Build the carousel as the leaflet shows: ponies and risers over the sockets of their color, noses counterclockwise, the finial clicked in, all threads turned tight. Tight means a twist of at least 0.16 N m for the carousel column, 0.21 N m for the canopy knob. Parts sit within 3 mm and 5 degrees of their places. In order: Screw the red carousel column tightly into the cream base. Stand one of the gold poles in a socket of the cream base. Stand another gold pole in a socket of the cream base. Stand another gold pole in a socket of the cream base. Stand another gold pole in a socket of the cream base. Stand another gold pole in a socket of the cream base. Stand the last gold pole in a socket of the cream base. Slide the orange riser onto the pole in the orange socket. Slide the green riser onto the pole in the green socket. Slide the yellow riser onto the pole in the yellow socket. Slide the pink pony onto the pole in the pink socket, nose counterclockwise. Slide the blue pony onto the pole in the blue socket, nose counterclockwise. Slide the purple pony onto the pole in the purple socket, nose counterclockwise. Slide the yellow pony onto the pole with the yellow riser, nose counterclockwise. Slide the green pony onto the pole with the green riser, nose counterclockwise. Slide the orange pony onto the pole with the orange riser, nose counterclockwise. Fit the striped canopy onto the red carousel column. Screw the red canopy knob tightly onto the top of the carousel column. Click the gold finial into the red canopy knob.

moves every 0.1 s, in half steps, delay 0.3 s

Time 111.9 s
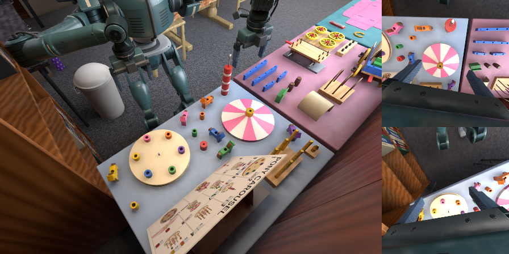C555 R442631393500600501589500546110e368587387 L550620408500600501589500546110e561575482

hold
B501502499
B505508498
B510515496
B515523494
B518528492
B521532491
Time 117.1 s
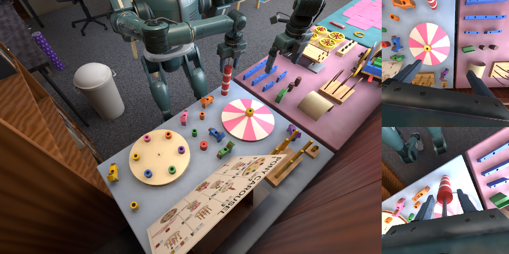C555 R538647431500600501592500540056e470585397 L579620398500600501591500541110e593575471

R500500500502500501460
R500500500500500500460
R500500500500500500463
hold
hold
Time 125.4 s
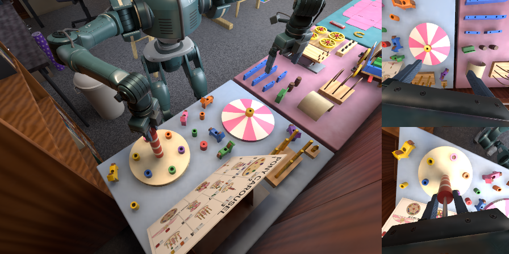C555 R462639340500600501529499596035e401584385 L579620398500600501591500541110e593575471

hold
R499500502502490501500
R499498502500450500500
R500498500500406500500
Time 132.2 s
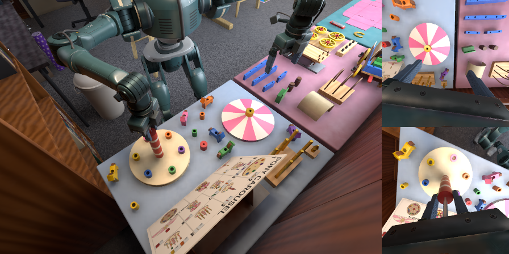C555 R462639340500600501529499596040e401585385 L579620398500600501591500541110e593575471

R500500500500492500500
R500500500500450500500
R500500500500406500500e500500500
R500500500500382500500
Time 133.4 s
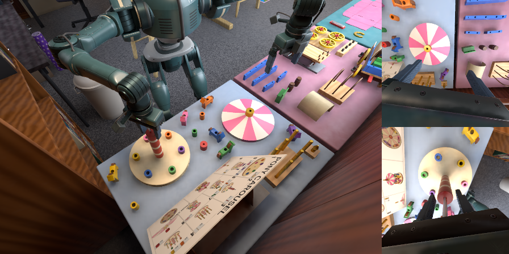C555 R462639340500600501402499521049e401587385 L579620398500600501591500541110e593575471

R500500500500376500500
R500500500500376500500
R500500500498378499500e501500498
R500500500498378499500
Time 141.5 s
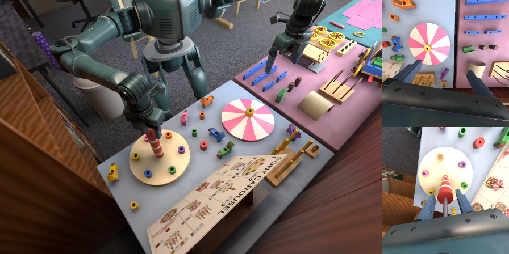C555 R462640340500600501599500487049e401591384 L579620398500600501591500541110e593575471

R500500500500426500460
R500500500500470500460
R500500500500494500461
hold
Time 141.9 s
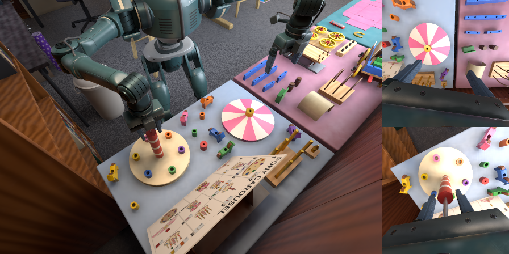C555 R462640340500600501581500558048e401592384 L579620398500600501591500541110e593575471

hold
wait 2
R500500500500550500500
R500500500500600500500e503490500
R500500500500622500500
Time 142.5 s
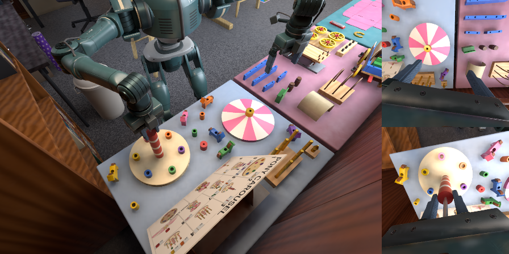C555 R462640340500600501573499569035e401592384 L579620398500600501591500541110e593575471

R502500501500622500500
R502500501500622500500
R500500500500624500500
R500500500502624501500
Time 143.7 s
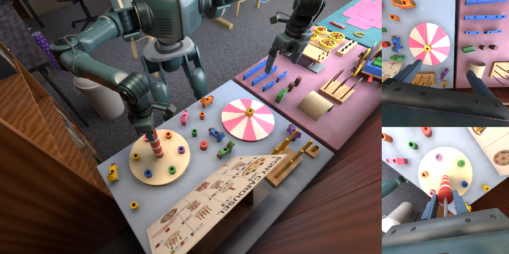C555 R462640340500600501488501401035e401589384 L579620398500600501591500541110e593575471

R500500500500624500500
R500500500500624500500
R500500500500624500500
R500500500500624500500
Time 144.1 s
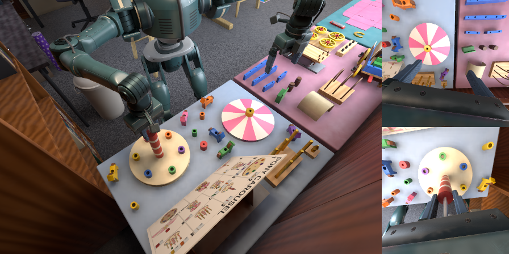C555 R462640340500600501416500446035e401588385 L579620398500600501591500541110e593575471

R500500500500624500500e502490501
R500500500500622500500
R500500500500622500500
R500500500500624500500
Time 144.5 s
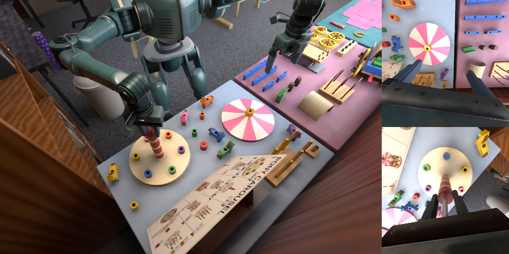C555 R462640340500600501405499532035e401587385 L579620398500600501591500541110e593575471

R500500500500624500500
R500500500500624500500
R500500500500616500500e502488501
R500500500500574500500
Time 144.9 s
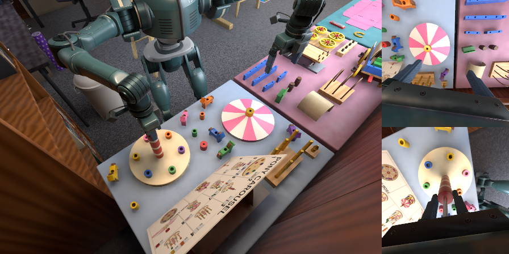C555 R462640340500600501464499593035e401586385 L579620398500600501591500541110e593575471

R500500500500530500500
hold
hold
R500500500500500500514
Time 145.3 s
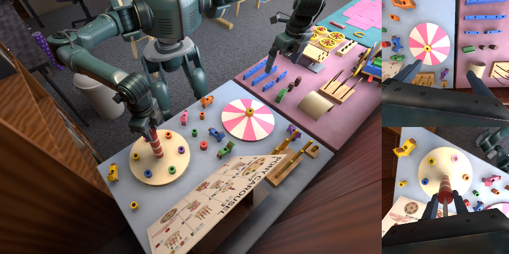C555 R462640340500600501528499596035e401585385 L579620398500600501591500541110e593575471

hold
hold
hold
R500500500500492500500
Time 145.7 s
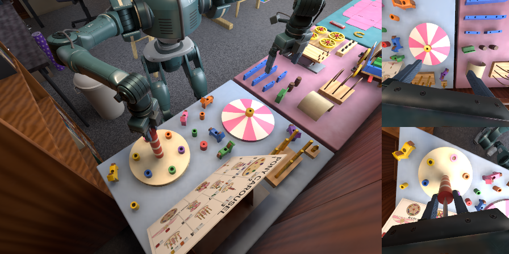C555 R462640340500600501530499596040e401585385 L579620398500600501591500541110e593575471

R500500500500456500500
R500500500500416500500
R500500500500394500500
R500500500500390500500
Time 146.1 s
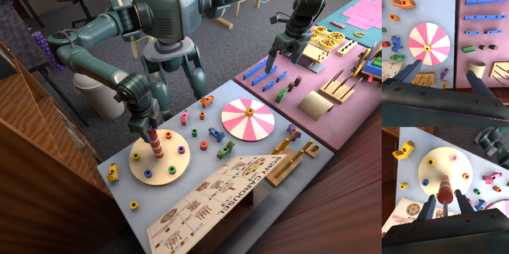C555 R462640340500600501524499597049e401585385 L579620398500600501591500541110e593575471

R500500500500390500500
R500500500500390500500
R500500500500390500500
R500500500500390500500e500500500
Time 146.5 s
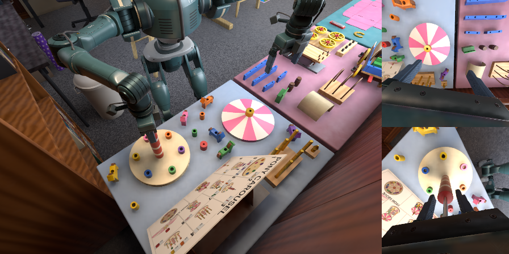C555 R462640340500600501452499588049e401587385 L579620398500600501591500541110e593575471

R500500500500390500500
R500500500501390498500
R500500500501390498500
R500500500500392500500
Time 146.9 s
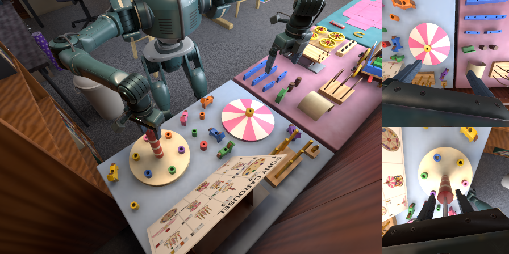C555 R462640340500600501404499528049e401588385 L579620398500600501591500541110e593575471

R500500500500392500500
R500500500500390500500
R500500500498390499500e496498502
R500500500498390499500
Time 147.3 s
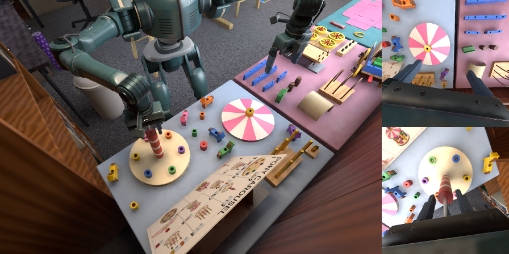C555 R462640340500600502408500460049e401589384 L579620398500600501591500541110e593575471

R500500500500390500500
R500500500500398500460
R500500500500434500460
R500500500500474500460
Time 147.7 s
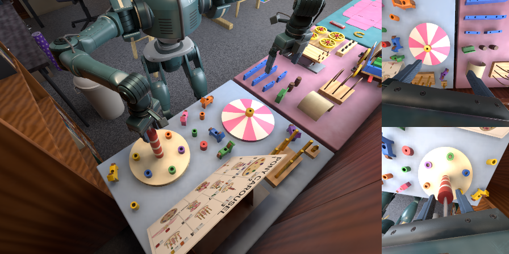C555 R462640340500600501473501404049e401589384 L579620398500600501591500541110e593575471

R500500500500496500464
hold
hold
hold
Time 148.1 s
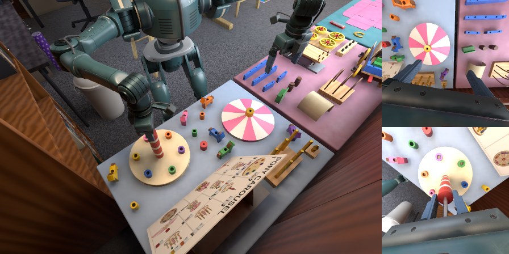C555 R462640340500600501512501401036e401590384 L579620398500600501591500541110e593575471

hold
R500500500500544500500
R502500501500590500500
R502500501500612500500e503492500
R500500500500614500500
R500500500500614500500
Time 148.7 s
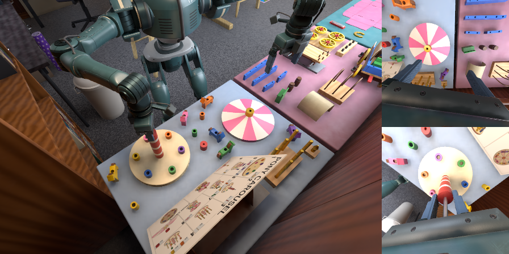C555 R462640340500600501492501400035e401590384 L579620398500600501591500541110e593575471

R500500500500614500500
R502500501500614500500
R502500501500614500500
R500500500500614500500e502488501
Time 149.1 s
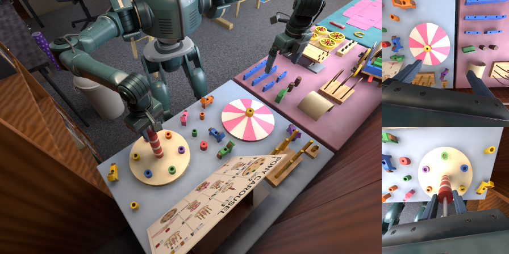C555 R462640340500600501422500438035e401589385 L579620398500600501591500541110e593575471

R500500500500614500500
R500500500500614500500
R500500500500614500500
R500500500500614500500
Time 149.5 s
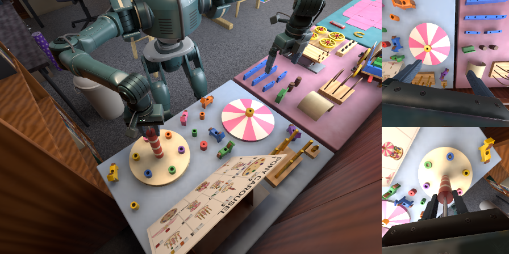C555 R462640340500600501401500515035e401587385 L579620398500600501591500541110e593575471

R500500500500610500500
R500500500500580500500
R500500500500548500500
R500500500500522500500
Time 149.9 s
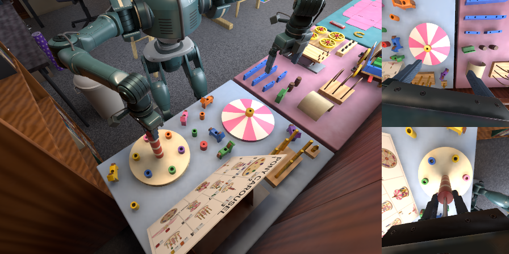C555 R462640340500600501442499581036e401587385 L579620398500600501591500541110e593575471

hold
hold
hold
hold
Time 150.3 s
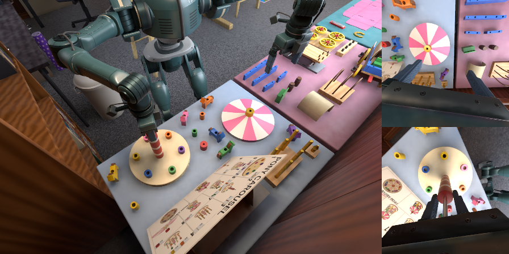C555 R462640340500600501468499595036e401587385 L579620398500600501591500541110e593575471

R498500499
hold
hold
R497500500500502500514
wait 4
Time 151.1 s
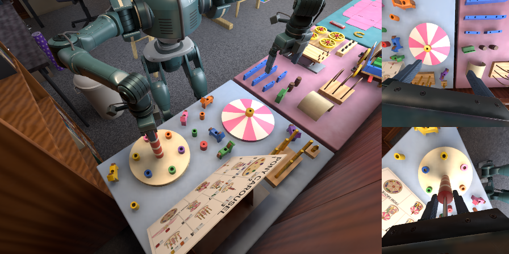C555 R462640340500600501468499595041e401587385 L579620398500600501591500541110e593575471

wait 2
R500488500
R500472500
R503442502
R508420509
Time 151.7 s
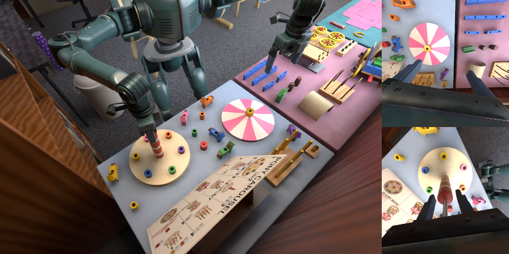C555 R462639340500600501469499595049e401586385 L579620398500600501591500541110e593575471

R520404523e518454506
R533400540e521450508
R545408554e527452508
R550422563
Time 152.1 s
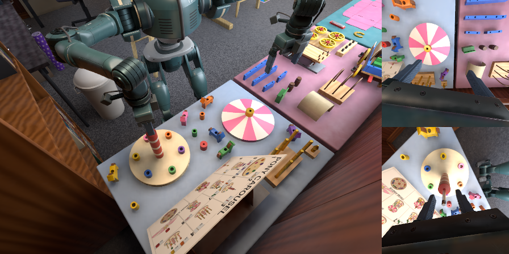C555 R464624342500600501469499595049e403580386 L579620398500600501591500541110e593575471

R548448559
R541474548
R526502529
R512518514
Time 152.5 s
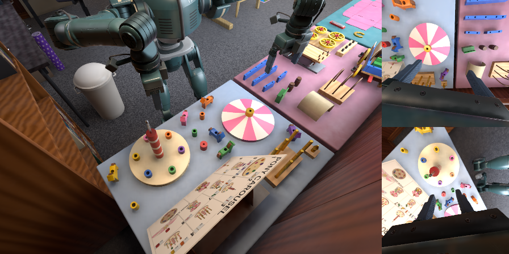C555 R473608354500600500469500595049e408571388 L579620398500600501591500541110e593575471

R504516505
hold
R500500500
hold
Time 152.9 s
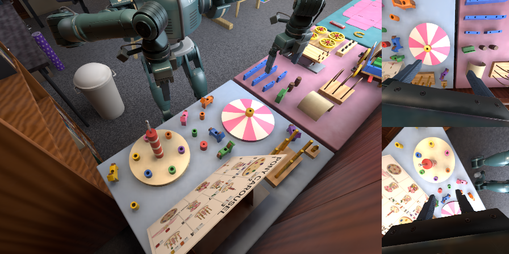C555 R477609358500600501469499595049e409572387 L579620398500600501591500541110e593575471

B500500499
B503499492
B509497479
B517494464
B523492450
B528490439
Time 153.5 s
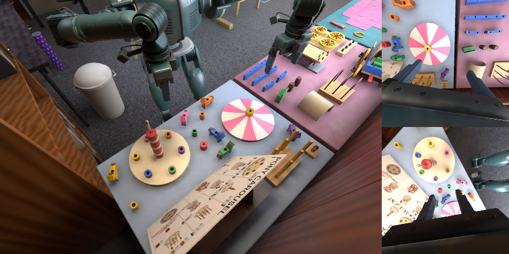C555 R475609358500600500470499595049e407572387 L578619396499600500592500540110e593575466

B531489431
B533488426
B534487424
B533488427
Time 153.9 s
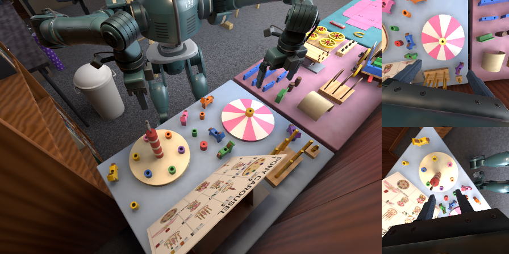C555 R458609349500600501482499598049e395572388 L565620374500600501596500528110e590575444

B530489433
B525491442
B520493454
B514495468
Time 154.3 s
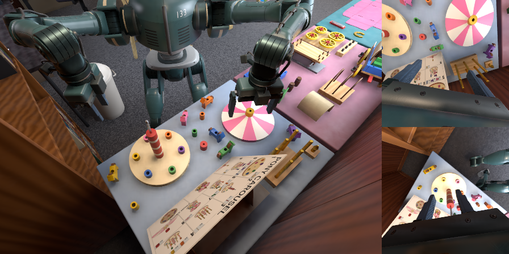C555 R424609340500600501507499600049e370572393 L534620338500600501600500504110e573575397

B508497483
hold
hold
hold
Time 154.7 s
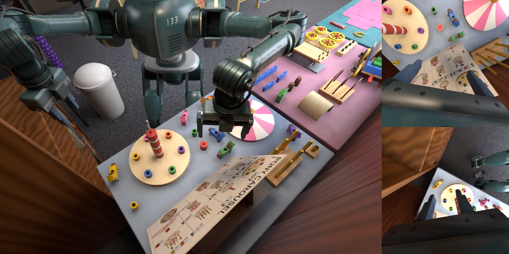C555 R407609338500600501519499598049e361572397 L515620324500600501600500492110e563575380

hold
hold
hold
R499500502 L503500500500500500460
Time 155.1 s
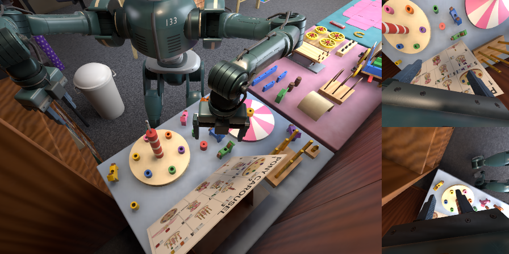C555 R406609338500600501519499598049e361572397 L515620324500600501600500491110e563575380

R497504510500492500500 L510502500500504500460
R494506521500482500500 L524506501500508500460
R487512540500468500500 L549510502500514500460
R481520558500452500500 L573514503500522500460
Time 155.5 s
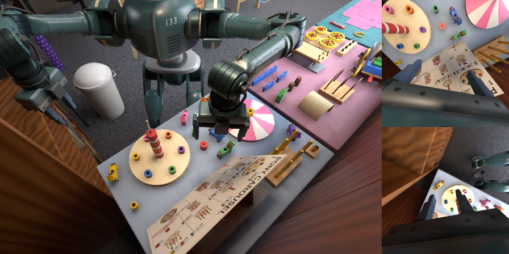C555 R406609339500600501518499598049e360572397 L515620323500600501600500491104e563575380

R473526580500436500500 L593518503500528500460
R469530594500424500500 L608520503500534500460e553520540
R467532603502416501500 L615522504501536498500e550518543
R467532603502416501500 L615522504500536497500
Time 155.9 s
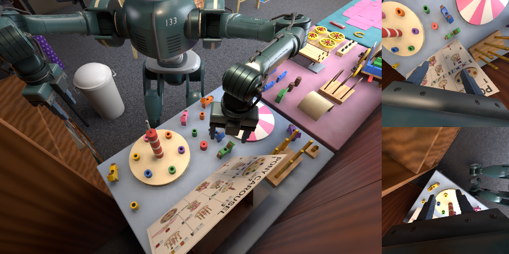C555 R403612348500600500491500600049e351576404 L527622324500600501598500479068e571579385

R469532597503420500500 L609526502498534499500
R471530588503428500500 L596530502500528500500
R477524570503444500500 L573540503500520500500
R483522552500462500500 L550546500
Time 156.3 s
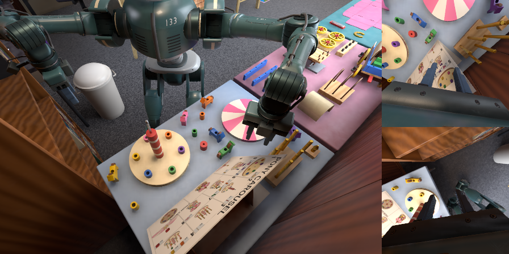C555 R396619369500600500437500578049e339583419 L550627325500600501589500455033e581583393

R489524534500482500500 L527542500501504498500
R493526522 L510530500
R496518512 L501518498
hold
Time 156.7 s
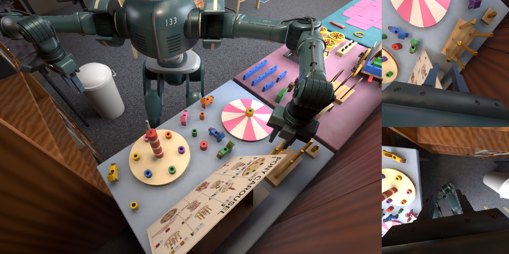C555 R391624383500600500414500550049e334589430 L564635325500600501583501444032e585588397

L500502500
hold
hold
hold
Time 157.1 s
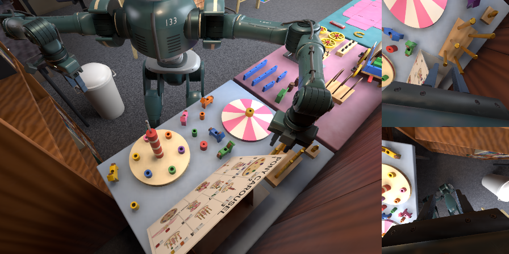C555 R391627385500600500413500550049e334590432 L565638325500600501583500444032e585589397

hold
R501500498
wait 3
L500512500
L500528500499500502500
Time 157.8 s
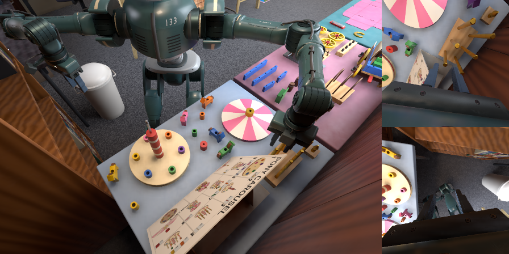C555 R391627385500600500413500550049e334590431 L565638325500600501583500444032e585589397

L500548500e503506502
L500558500e503510502
L498550499
L500538500
L500518500
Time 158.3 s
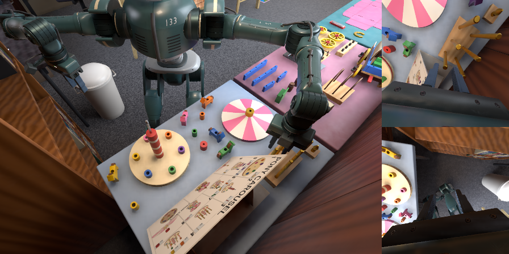C555 R391627385500600500413500550049e334590431 L565645325500600501583501444032e586590397

hold
hold
L500500500500500500467
hold
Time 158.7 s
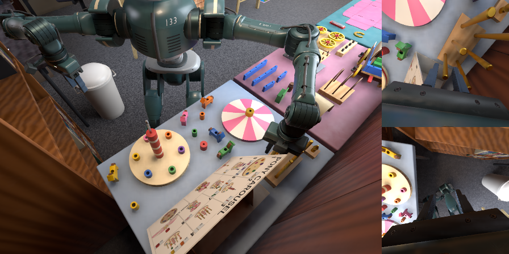C555 R391627385500600500413500550049e334590431 L565652325500600501583501444032e586592397

hold
hold
hold
hold
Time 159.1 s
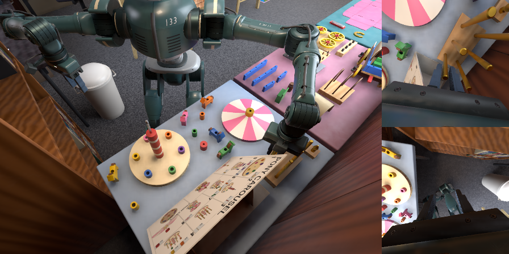C555 R391627385500600500413500550049e334590431 L565652325500600501583501444014e586592397

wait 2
L499488502
L499476502
L500462500
L498456503
L485446514500502500500
